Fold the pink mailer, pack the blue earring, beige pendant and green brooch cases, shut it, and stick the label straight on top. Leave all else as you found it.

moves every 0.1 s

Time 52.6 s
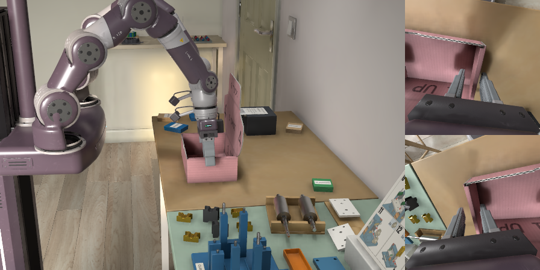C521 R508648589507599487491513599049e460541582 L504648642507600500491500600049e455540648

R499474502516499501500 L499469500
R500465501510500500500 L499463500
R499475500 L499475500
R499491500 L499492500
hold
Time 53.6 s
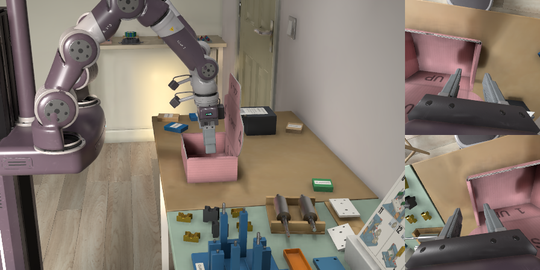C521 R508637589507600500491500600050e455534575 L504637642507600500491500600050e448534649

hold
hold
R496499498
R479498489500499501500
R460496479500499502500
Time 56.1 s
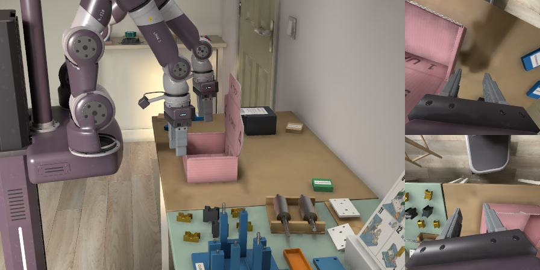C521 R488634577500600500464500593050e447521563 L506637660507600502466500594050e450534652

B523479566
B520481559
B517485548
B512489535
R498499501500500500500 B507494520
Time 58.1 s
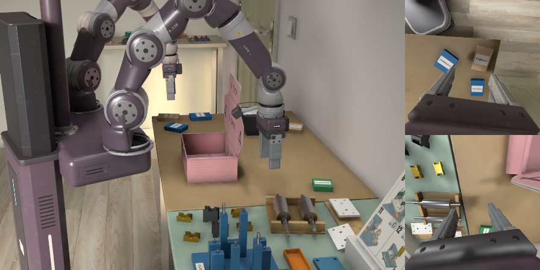C521 R551638567503600500482500598072e497532563 L472639729505600499500501600078e438538684

R557510524501513496500 L486534522501506500500
R556510524501513497504 L494538507
R555511524501513497500 L498524500
R552514522501512497500 L499508499
R540523517501509499500 L499500499
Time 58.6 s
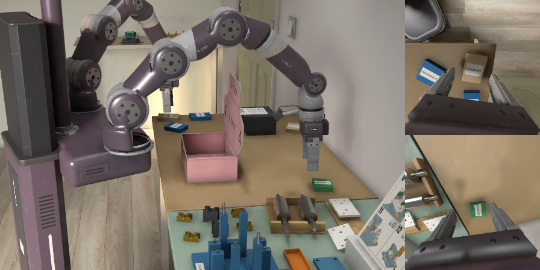C521 R580645580506600500505500600076e517549570 L469652733505600500503500600078e439546692

R525530512500506501500
R512521506
hold
hold
hold
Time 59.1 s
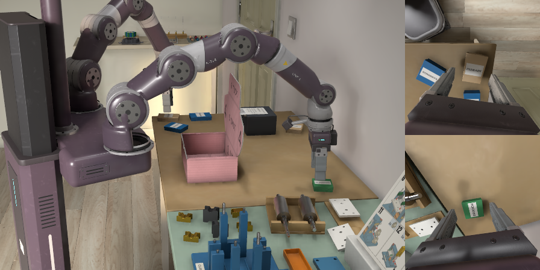C521 R585652582505600499509500600076e524559573 L469651733505600500503500600078e439546692

hold
hold
R500499500 L500499500
R501499500 L501499500
hold
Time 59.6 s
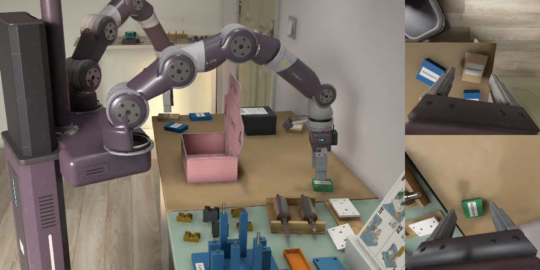C521 R585652582505600499509500600076e524560573 L470652733505600500503500600078e439546692

hold
R499499500
hold
L499506501
L499517503
L499523503
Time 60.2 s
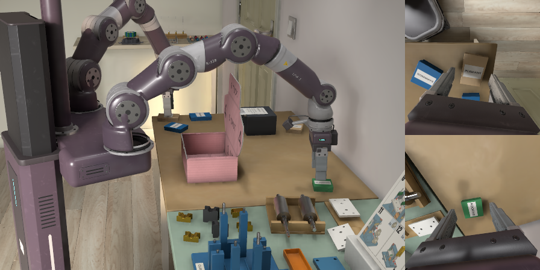C521 R585652582505600500509500600076e524560573 L470657734505600500503500600078e440549693

L499522501
L499515500
L499506499
hold
hold
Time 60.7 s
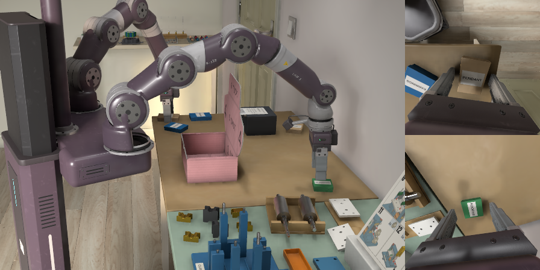C521 R585652582505600500509500600076e524560573 L470662734505600500503500600078e442553696

L499499500500500500472
L499499500
hold
hold
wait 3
L500492500
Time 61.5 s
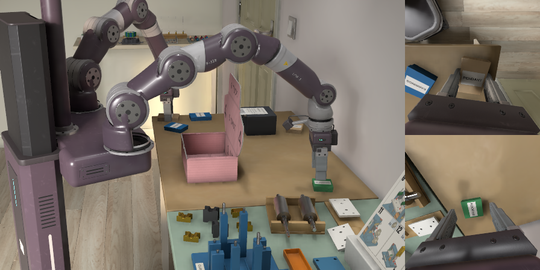C521 R585652582505600499509500600076e524560573 L470662734505600500503500600053e442553696

L500482498
L502463491
L506448480
L513458461500498500500
L519478443
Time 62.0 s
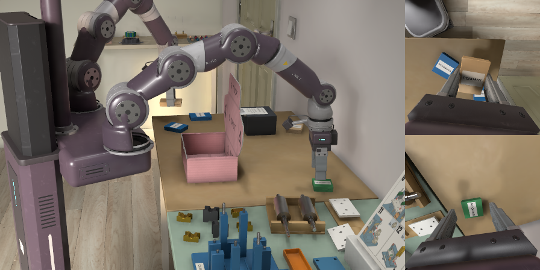C521 R585652582505600499509500600076e524560573 L474643722506600501501499600053e439540684

L523490435499498501500
L523494433499497500500
L522496432499497500500
L522495432499497500500
L523495433499497500500
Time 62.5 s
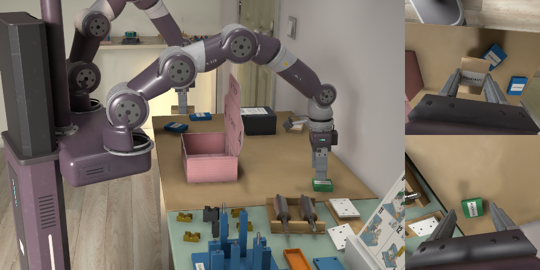C521 R585652582505600500509500600076e524560573 L487640686505600501496499600053e443533664

L523496433499498500500
L522496433499498500500
L522496433499497499500
L523495433498497499500
L522495432498498500500
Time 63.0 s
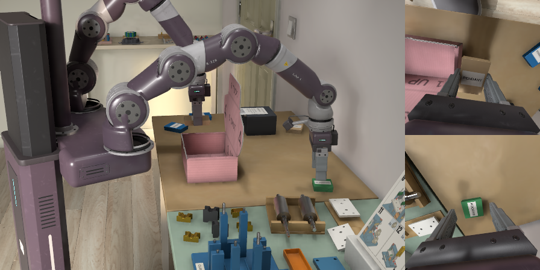C521 R585652582505600500509500600076e524560573 L500638650505600502491499600053e448532647

L522496432499498500500
L521496437499498499500
L512498461
L503499486498499499500
hold
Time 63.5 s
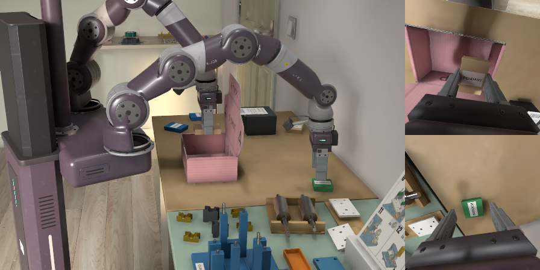C521 R585652582505600500509500600076e524560573 L507637629505600501488500599053e453535635

L499499500499500500500
hold
hold
R499499500 L502513500
L503527501
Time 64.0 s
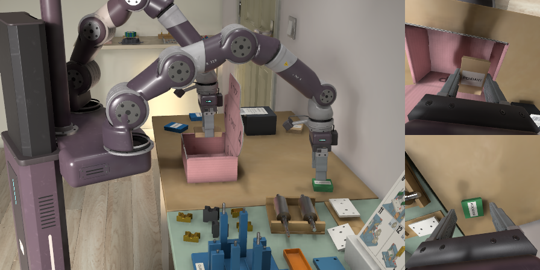C521 R585652582505600500509500600076e524560573 L508641628505600501488500599053e454536635

L502536501
L500539501
L498535501
L498527500
L498519500
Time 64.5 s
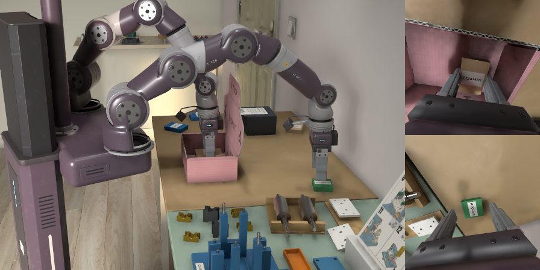C521 R585652582505600500509500600076e524560573 L509659629505600501488500599053e464546634

L498511500
L499505501
hold
L499499500
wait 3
L498499501
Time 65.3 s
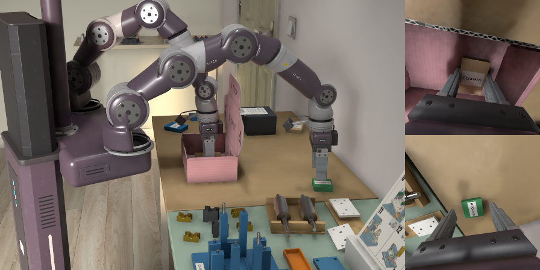C521 R585652582505600500509500600076e524560573 L509661629505600501488500599053e465548634

hold
hold
hold
R500511500 L499499500500500500511
R502522500500501500500 L498495500
R501524500 L498478500
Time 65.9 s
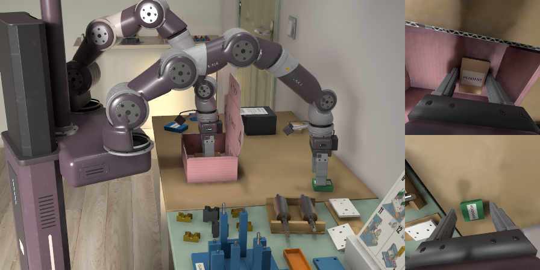C521 R586657582505600500509500600076e525563573 L509661629505600501488500599064e465548634

R499519500500500500475 L497459500
R498509500 L495449500
R498502500500500499500 L494450504500498500505
L489464523500491500500
L482481545500484501506
